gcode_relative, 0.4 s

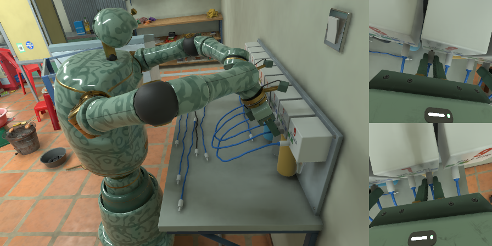R 641 -201 223, 50 -1 -87, -1 -100 1, 15. L 645 -50 224, 50 1 -87, 0 -100 -1, 14. Base. Camera 441 -826 664, -11 84 -53, 99 6 -11

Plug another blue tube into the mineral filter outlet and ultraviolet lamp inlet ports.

T1 G91 G1 X7.8 Y0.0 Z-1.2 A0.2 B-0.7 C0.0 S0.3
T2 G91 G1 X6.8 Y-0.1 Z-0.4 A0.0 B-0.2 C0.1 S0.3
